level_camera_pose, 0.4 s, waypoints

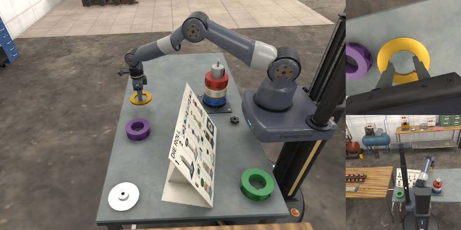R -199 715 992, 1 100 0, -10 0 99, 44. Base. Camera 815, -2 65 76, 100 4 0
R450679498501600500490500599044 B500500500

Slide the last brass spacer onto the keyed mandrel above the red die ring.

R471660500503600499501501600066
